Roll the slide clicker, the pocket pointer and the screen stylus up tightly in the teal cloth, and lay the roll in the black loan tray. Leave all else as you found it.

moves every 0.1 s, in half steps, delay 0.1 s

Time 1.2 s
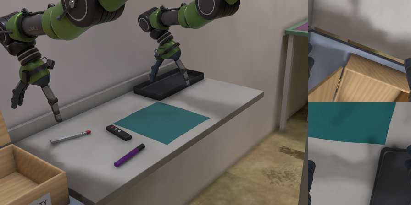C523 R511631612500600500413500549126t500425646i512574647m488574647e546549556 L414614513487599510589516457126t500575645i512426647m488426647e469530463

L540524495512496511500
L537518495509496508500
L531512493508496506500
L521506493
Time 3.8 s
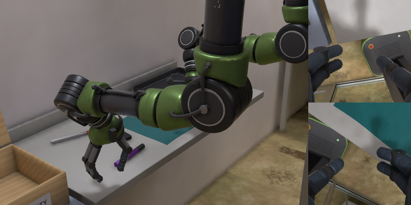C523 R528637541498600504503496600044t500470645i512531646m488531646e593566500 L467639469499600501581500559048t500533645i512468646m488468646e527567415

R609512361496566498500 L503502495t500497500i500502500m500502500
R605510370498562501500i500503500m500503500 Lt500505502
R592508388498554501500
R578508405500546500500 Lt500504501
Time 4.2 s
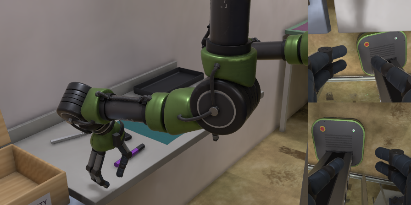C523 R545639518501600500540499592045t500468646i512531647m488531647e617556484 L469640467501600500574499568037t500527645i512473646m488473646e529567414

R567506421500540500500
R548504445500528500500 Li500499500m500499500
R528502472
hold
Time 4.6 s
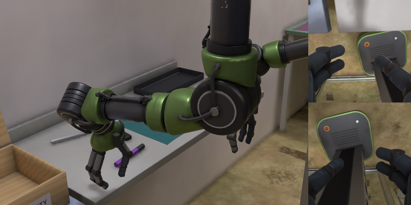C523 R557640503501600500561499579046t500468646i512531646m488531646e637544486 L469640467500600500574499568043t500531646i512471646m488471646e529567414

hold
hold
hold
hold
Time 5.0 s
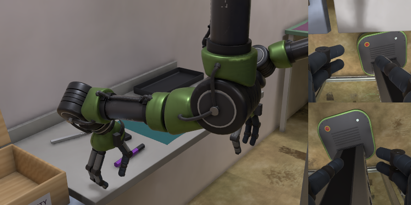C523 R559640502501600500563500578046t500468646i512531646m488531646e640543488 L469640467500600500574500568043t500531646i512470646m488470646e529567414

hold
B503496500
B508489499
B514481498
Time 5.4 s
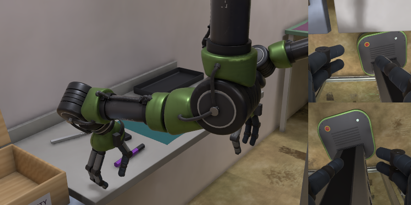C523 R559640502501600500563499578046t500468646i512531646m488531646e639543489 L469640467500600501574499567043t500531646i512470646m488470646e529567414

B520473497
B526466497
B531460496
B534455496
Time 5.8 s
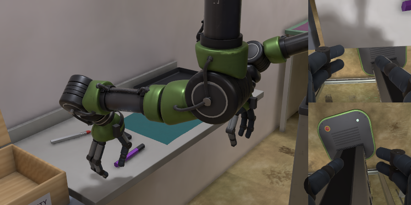C523 R557640516501600500563499577046t500468646i512531646m488531646e638543501 L467640481500600501574499567043t500531646i512470646m488470646e527567429

B537450495
B539448495
B539447495
B539447495
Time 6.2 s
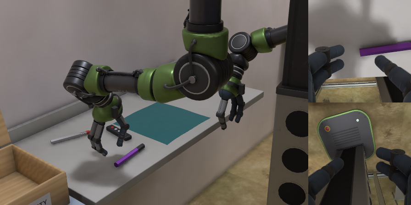C523 R555640543501600500565500576046t500468646i512531646m488531646e635543528 L464640510500600501575499566043t500531646i512470646m488470646e523567456

B538448495
B537451496
B534455496
B530460496
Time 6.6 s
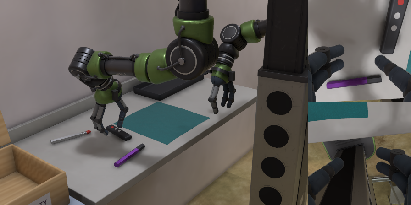C523 R553640569501600500566500576046t500468646i512531646m488531646e633543555 L462640537500600500576500565043t500531646i512470646m488470646e520567485

B525466496
R500498494501500501500 B520473497
R502498493 B515481498
B509489499
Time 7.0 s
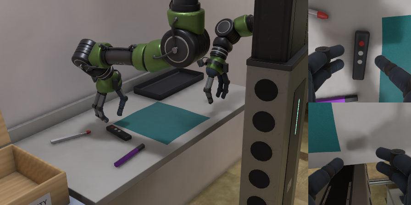C523 R551640592501600499567500575046t500468646i512531646m488531646e632543574 L460640561500600500577500564043t500531646i512470646m488470646e518567504

hold
hold
hold
hold
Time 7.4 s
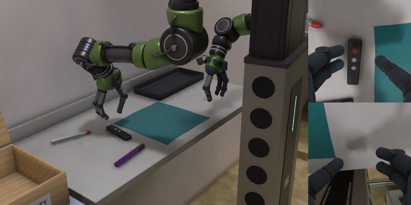C523 R551640595500600500567500575046t500468646i512531646m488531646e632543577 L460640564500600500577500564043t500531646i512470646m488470646e518567508

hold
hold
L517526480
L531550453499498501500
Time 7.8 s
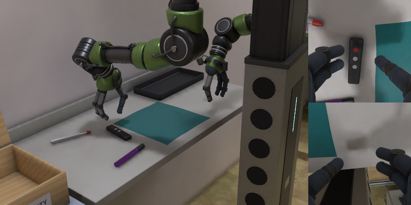C523 R551640595500600500567500575046t500468646i512531646m488531646e631543577 L460640564500600500577499564043t500531646i512470646m488470646e517567508

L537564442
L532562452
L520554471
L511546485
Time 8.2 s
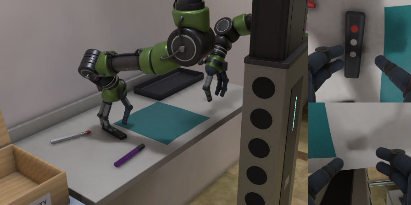C523 R551640595500600500567500575046t500468646i512531646m488531646e631543577 L464649557500600500576500564043t500531646i512470646m488470646e522567506

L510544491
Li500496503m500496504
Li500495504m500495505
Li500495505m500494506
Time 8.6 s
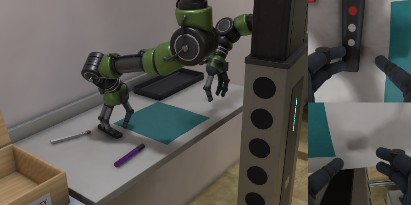C523 R552640595500600500567500575046t500468646i512531646m488531646e631543577 L464650556496600499577503564040t500531646i512473643m488473643e523567505

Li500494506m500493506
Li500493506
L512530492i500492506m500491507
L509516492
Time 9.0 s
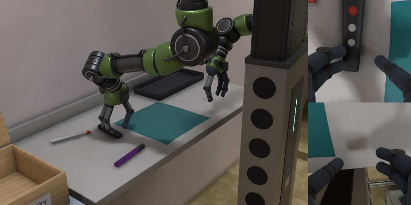C523 R552640595500600500567500575046t500468646i512531646m488531646e631543577 L464650556495600498576505564040t500531646i512473644m488474644e523567505

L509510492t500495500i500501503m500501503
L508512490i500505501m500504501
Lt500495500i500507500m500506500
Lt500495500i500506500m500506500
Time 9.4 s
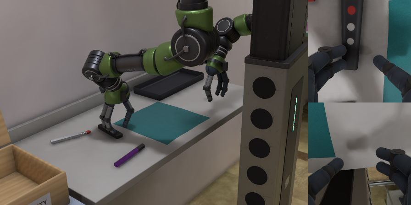C523 R551640595500600500567500575046t500468646i512531646m488531646e631543577 L465649556497600498577504564036t500527646i512474647m488474647e524567505

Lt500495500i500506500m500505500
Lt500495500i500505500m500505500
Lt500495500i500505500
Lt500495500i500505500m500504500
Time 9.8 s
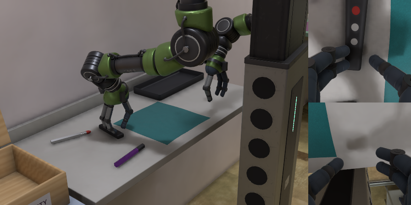C523 R551640595500600500567500575046t500468646i512531646m488531646e631543577 L465649555498600499577502564026t500522646i512478646m488479646e524567505

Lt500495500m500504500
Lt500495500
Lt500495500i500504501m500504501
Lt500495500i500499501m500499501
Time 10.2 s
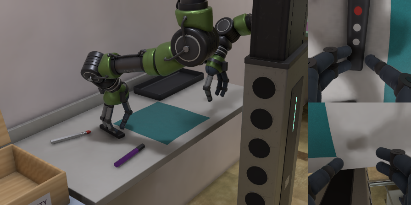C523 R551640595500600500567500575046t500468646i512531646m488531646e631543577 L465650555498600499576502564017t500515646i512480646m488481646e524567505

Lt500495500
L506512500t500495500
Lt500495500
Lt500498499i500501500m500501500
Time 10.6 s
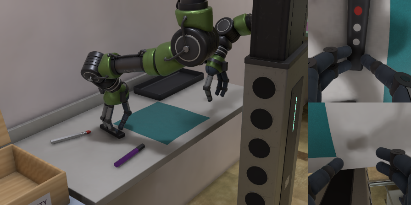C523 R551640595500600500567500575046t500468646i512531646m488531646e631543577 L465650555498600499577502564012t500509646i512480646m488481646e524567505

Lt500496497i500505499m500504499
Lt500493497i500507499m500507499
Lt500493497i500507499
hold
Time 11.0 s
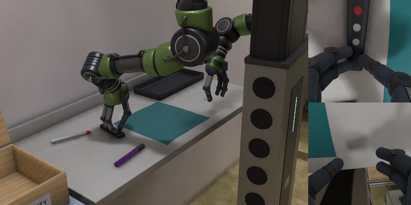C523 R551640595500600500567500575046t500468646i512531646m488531646e631543577 L465650555498600499577502564008t500507645i512481645m488482645e524567505

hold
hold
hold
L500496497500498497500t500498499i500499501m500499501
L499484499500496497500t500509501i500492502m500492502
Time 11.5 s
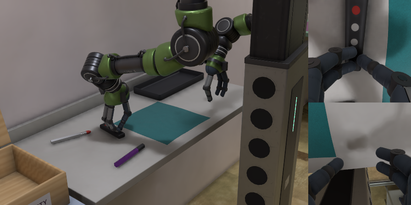C523 R551640595500600500567500575046t500468646i512531646m488531646e631543577 L466650555499600500576501564000t500505644i512488644m488488644e524567505

L491476505t500522501i500485502m500485502
L481472515501496499500t500525502i500484502m500484502
L472480523t500518501i500489501m500489501
L466488528
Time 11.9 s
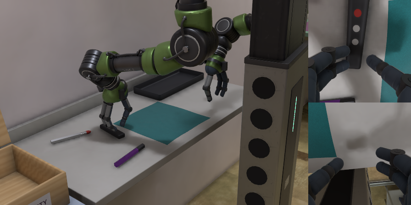C523 R551640595500600500567500575046t500468646i512531646m488531646e631543577 L464647556500600500575500566030t500523645i512475646m488476646e524567505

L463492531
L463494528
L473496521
hold
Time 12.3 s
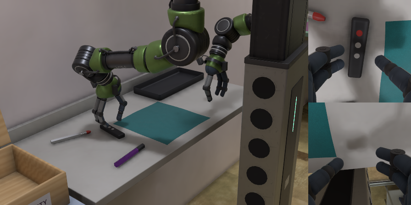C523 R551640595500600500567500575046t500468646i512531646m488531646e631543577 L459645560501600500575499566043t500531646i512470647m488471647e518567508

hold
L500500500
hold
hold
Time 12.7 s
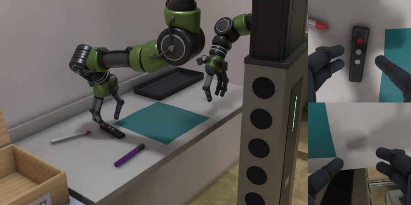C523 R551640595500600500567500575046t500468646i512531646m488531646e631543577 L457645562501600500575499566044t500531646i512470647m488470647e516567509

hold
hold
L500500497
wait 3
L512518486500502500500
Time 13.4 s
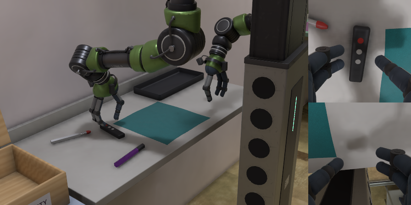C523 R551640595500600500567500575046t500468646i512531646m488531646e631543577 L457645562501600500575499566044t500531646i512470647m488470647e516567509

L521534476499504501500
L521542476
L515538484
L507532493
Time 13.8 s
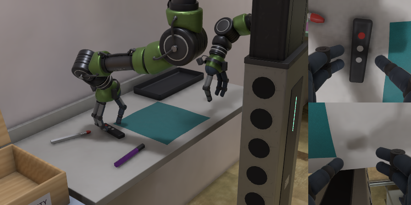C523 R551640595500600500567500575046t500468646i512531646m488531646e631543577 L459649559500600500576500565044t500531646i512470647m488470647e517567508

L503528497
L500520500
hold
hold
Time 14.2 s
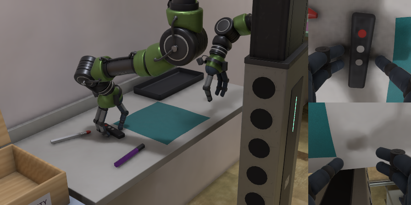C523 R551640595500600500567500575046t500468646i512531646m488531646e631543577 L460653558500600500576500565044t500531645i512470646m488471646e517567508

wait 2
L500508500m500499500
L500506500t500496500i500504500m500504500
Lt500495500
L500504500i500505500m500504500
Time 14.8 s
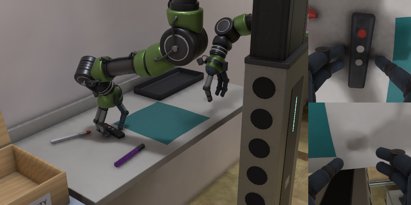C523 R551640595500600500567500575046t500468646i512531646m488531646e631543577 L460653558500600500576500565042t500530645i512471646m488472646e517567508

Lt500495500i500505500m500504500
Lt500495500m500504500
Li500504500m500504500
Lt500495500i500504500m500504500
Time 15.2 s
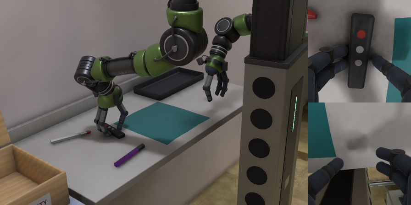C523 R551640595500600500567500575046t500468646i512531646m488531646e631543577 L460653558500600500576500565033t500526645i512475646m488476646e517567508

Li500504500m500504500
Lt500495500i500504500m500504500
Lt500495500i500504500m500504500
Lt500500501i500504500m500504500
Lt500498500i500501500m500501500
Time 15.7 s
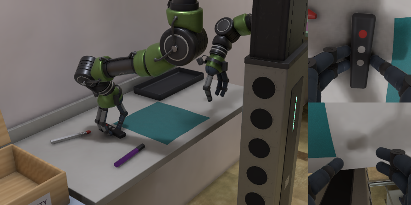C523 R551640595500600500567500575046t500468646i512531646m488531646e631543577 L460653558500600500576500565026t500523646i512480647m488481647e517567509

Lt500494498i500503499m500503499
L499506499t500491497i500505498m500505498
Lt500491497
Lt500491497i500506498m500506498
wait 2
L501478499
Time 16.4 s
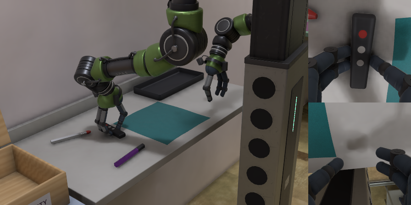C523 R551640595500600500567500575046t500468646i512531646m488531646e631543577 L460653558500600500576500565023t500522645i512481646m488481646e517567509

L506454500500506500500
L528440513500528500500
L554446524500554500500
L582464537500578500500
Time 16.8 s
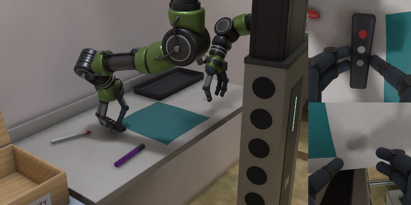C523 R551640595500600500567500575046t500468646i512531646m488531646e631543577 L462647559500600500581500558023t500522645i512481646m488481646e519567507

L597480542500592500500
L604490546500600500500
L605494548501602499500
L605494548504602502500
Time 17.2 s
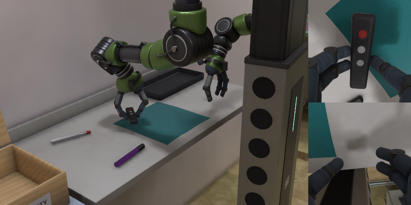C523 R551640595500600500567500575046t500468646i512531646m488531646e631543577 L478643566499600500600501509023t500522645i512481646m488481646e520567505

L604494546510602505500
L603494545517600506500
L599496540518594508500
L571496527514566504500
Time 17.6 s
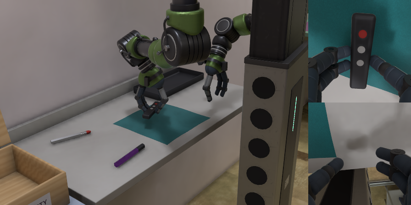C523 R551640595500600500567500575046t500468646i512531646m488531646e631543577 L495642574497600507588506453023t500522645i512481646m488481646e518567504

L539498513507536502500
hold
hold
hold
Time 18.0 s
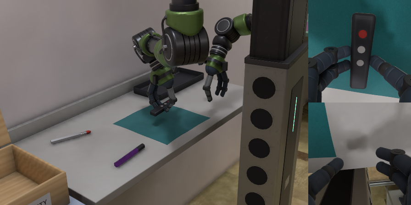C523 R551640595500600500567500575046t500468646i512531646m488531646e631543577 L502642577497599512575510434023t500522645i512481646m488481646e517567502

hold
L497526503490500498500
L495548507482498495500
L497556508479498495500
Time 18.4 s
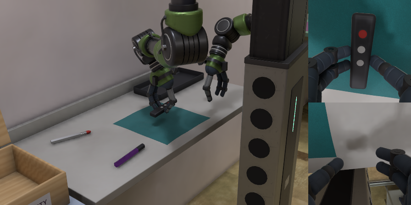C523 R551640595500600500567500575046t500468646i512531646m488531646e631543577 L502644577498600509575507434023t500522645i512481646m488481646e517567503

L497546506485498495500
L499534501
L500524500
L500514500
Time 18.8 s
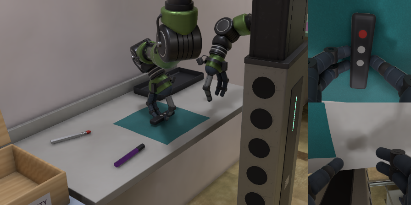C523 R551640595500600500567500575046t500468646i512531646m488531646e631543577 L502652578501600500576500435023t500522645i512481646m488481646e514567512

Lt500494499i500505499m500505499
Lt500498500i500502500m500502500
Lt500501500i500499500m500499500
Lt500502500i500498500m500498500
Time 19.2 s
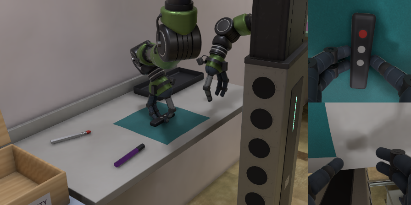C523 R551640595500600500567500575046t500468646i512531646m488531646e631543577 L502653578500600501576500435026t500523645i512480646m488480647e514567513

Lt500503500i500497500m500497500
Lt500503500i500497500m500496500
L500500497i500497500m500496500
Li500497500m500496500
hold
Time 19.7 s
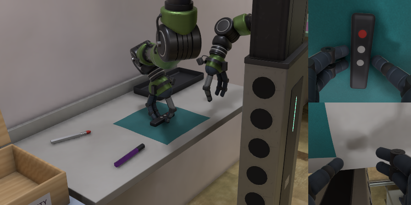C523 R551640595500600500567500575046t500468646i512531646m488531646e631543577 L502653578501600501576500435033t500526645i512476646m488476646e514567513

Li500498500
L500500500t500501500
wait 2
L500474497506500503500
L496450490511500503500
L484442452517498506500t500496499i500503499m500503499
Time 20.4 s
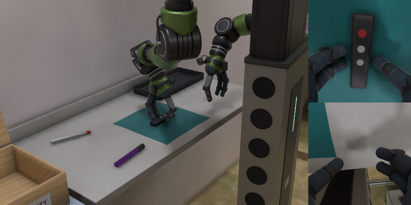C523 R551640595500600500567500575046t500468646i512531646m488531646e631543577 L502652578500600501576501435035t500527645i512474646m488475646e514567512

L469452409520496507500t500493498i500506499m500505499
L454470369515494508500t500499500i500501500m500501500
L445480347508492509500t500502501m500499501
L440488339501490510500
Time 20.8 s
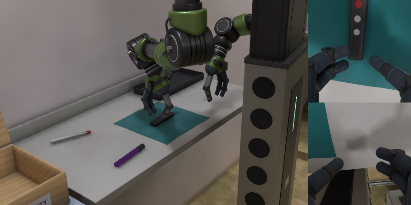C523 R551640595500600500567500575046t500468646i512531646m488531646e631543577 L498645570497599510576509436028t500523644i512478646m488477646e521566496

L438490337494490511500
L438492337489490512500
L444494346488490511500
L461496389
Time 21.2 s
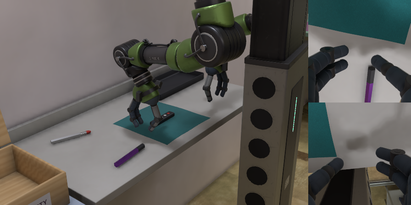C523 R551640595500600500567500575046t500468646i512531646m488531646e631543577 L486642539491599511579514441032t500525645i512476646m488476647e539562488

L482498438493496504500
hold
hold
hold
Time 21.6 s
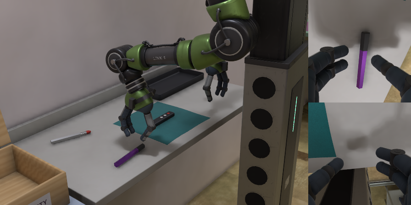C523 R551640595500600500567500575046t500468646i512531646m488531646e631543577 L482641525488599507581514443032t500525645i512476646m488476647e547560492

hold
L483522478493500493500
L468542459491500484500
L465552456488500481500
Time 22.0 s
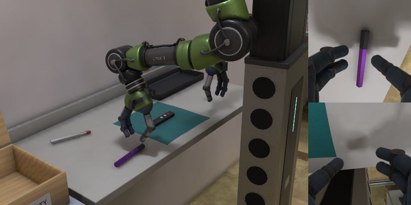C523 R551640595500600500567500575046t500468646i512531646m488531646e631543577 L481642524488599505581513442032t500525645i512476646m488476647e546560493

L475550469491500481500
L485544484
L493538493496500493500
L499526496
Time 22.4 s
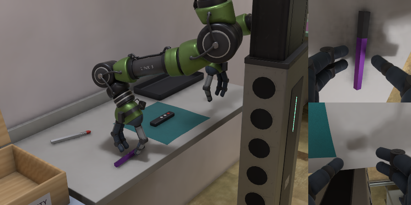C523 R551640595500600500567500575046t500468646i512531646m488531646e631543577 L477651518498600500582501442032t500525645i512476646m488476647e539564501

hold
hold
Lt500496500i500503500m500504500
Li500504500m500505500
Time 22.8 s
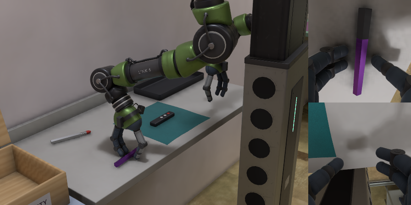C523 R551640595500600500567500575046t500468646i512531646m488531646e631543577 L476653518500600499582500442032t500525645i512476646m488476646e537564502

Lt500496500
Lt500496500i500504500m500505500
Lt500496500i500504500m500504500
Lt500496500m500504500
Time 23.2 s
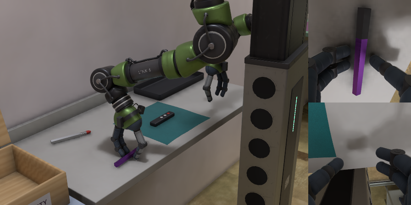C523 R551640595500600500567500575046t500468646i512531646m488531646e631543577 L477653518500600499582500442026t500522645i512479646m488480646e537564502

Lt500496500i500504500m500504500
Lt500496500m500504500
Lt500496500i500504500m500504500
Lt500496500i500504500m500504500
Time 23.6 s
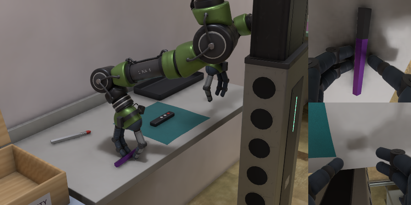C523 R551640595500600500567500575046t500468646i512531646m488531646e631543577 L477653518500600499582499442018t500520645i512484646m488485646e537564502

Lt500496500m500504500
Lt500501500i500504500m500499500
Lt500499500i500501500m500501500
Lt500495498i500502499m500503499
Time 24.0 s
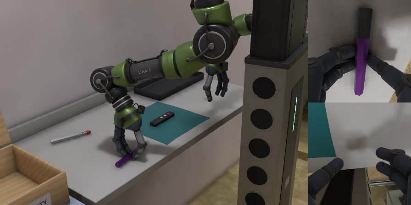C523 R551640595500600500567500575046t500468646i512531646m488531646e631543577 L477653518500600499582499442015t500518646i512486646m488487647e537564502

Lt500491497i500503498m500506498
Lt500490497i500504498
hold
Lt500493498i500505499
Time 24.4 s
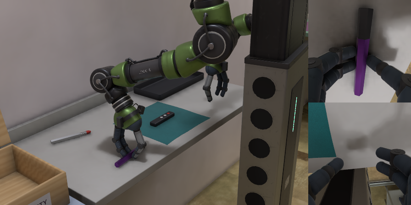C523 R551640595500600500567500575046t500468646i512531646m488531646e631543577 L477653518500600499582499442013t500517645i512487646m488488646e537564502

hold
hold
L501480501502500509500
L504458504505500514500
L520444525506500519500
